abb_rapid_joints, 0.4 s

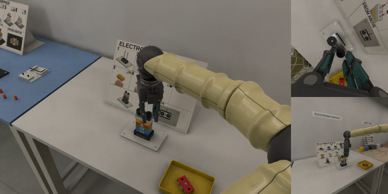R joints 115 29 69 101 110 79 23, 729 -31 144, 0 0 -100, 68 -73 0, 30. Torso joints 580. Base. Camera 200 -351 744, 65 41 -64, 54 -84 1
MoveAbsJ [115.1,29.4,69.2,100.8,110.4,78.7,22.7], vmax, fine, tool0;
g_MoveTo 30.4;
Set_torso [580.0];
Set_base [0.0,0.0,0.0];

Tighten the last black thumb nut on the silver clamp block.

MoveAbsJ [111.8,30.2,73.1,99.4,108.0,81.9,-22.9], vmax, fine, tool0;
Set_base [0.2,0.0,0.0];
